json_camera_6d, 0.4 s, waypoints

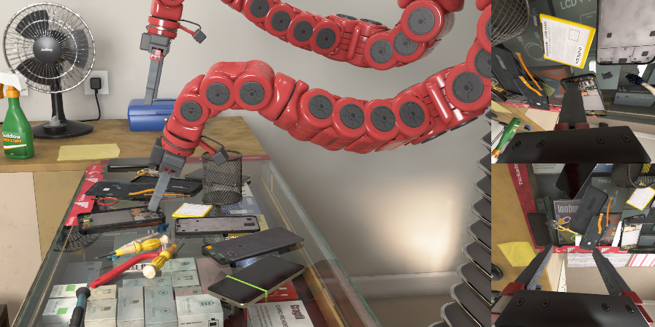R -212 -151 1273, -21 94 26, 4 27 -96, 80. L -179 78 1110, -39 80 46, 2 51 -86, 0. Camera 1183, 0 -96 -27
{"right": {"position": [-0.212, -0.151, 1.273], "rotation": [0.976, 0.194, 0.100, 0.044, 0.274, -0.961], "gripper": 0.080}, "left": {"position": [-0.179, 0.078, 1.110], "rotation": [0.922, 0.324, 0.211, 0.018, 0.510, -0.860], "gripper": 0.000}}

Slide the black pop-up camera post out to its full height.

{"right": {"position": [-0.212, -0.151, 1.273], "rotation": [0.976, 0.193, 0.100, 0.044, 0.274, -0.961], "gripper": 0.080}, "left": {"position": [-0.169, 0.080, 1.115], "rotation": [0.924, 0.320, 0.210, 0.018, 0.512, -0.859], "gripper": 0.000}}
